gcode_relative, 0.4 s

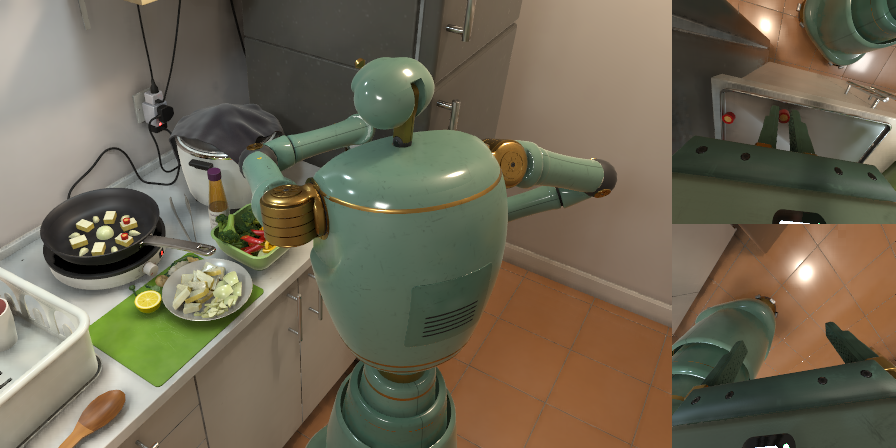R 182 -321 711, 0 0 -100, 0 -100 0, 110. L 426 -80 896, 0 0 -100, -53 85 0, 16. Base. Camera -798 551 1869, 71 -33 -61, -41 -91 1

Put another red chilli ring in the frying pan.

T2 G91 G1 X0.8 Y49.0 Z63.9 A0.3 B-0.4 C1.6 S12.4
